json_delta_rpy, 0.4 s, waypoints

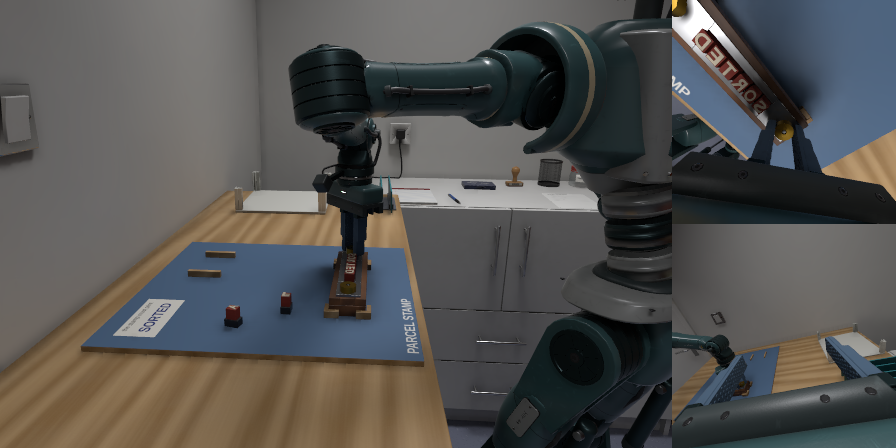R 400 -2 318, 49 87 -7, 87 -49 -4, 110. L 295 359 56, 0 0 -100, 100 9 0, 24. Base. Camera -451 830 363, 83 -48 -29, -50 -87 1

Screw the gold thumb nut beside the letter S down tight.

{"left": {"position": {"x": 0.0, "y": 0.3, "z": 0.1}, "rotation": {"roll": 0.0, "pitch": 0.0, "yaw": -45.2}, "grip": 0.18}, "base": {"forward": 0.0, "left": -0.1, "turn_left": 0.0}}
